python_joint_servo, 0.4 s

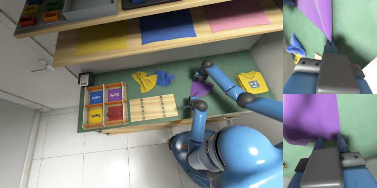R joints -24 37 57 0 -94 -129, 597 20 25, 0 0 -100, 44 90 0, 46. L joints -18 -16 123 -9 -81 -73, 423 136 35, 47 0 -88, -88 1 -47, 2. Torso joints 647. Base. Camera 112 444 1044, 39 6 -92, -11 -99 -11
right.servo_j([-0.426, 0.651, 0.986, 0.004, -1.637, -2.257])
right.gripper.move(0.046)
left.servo_j([-0.323, -0.278, 2.155, -0.150, -1.406, -1.267])
left.gripper.move(0.002)
torso.move(0.647)
base.move(0.000, 0.000, 0.000)

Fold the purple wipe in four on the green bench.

right.servo_j([-0.427, 0.651, 0.979, 0.003, -1.630, -2.256])
left.servo_j([-0.322, -0.278, 2.154, -0.150, -1.407, -1.268])
left.gripper.move(0.000)
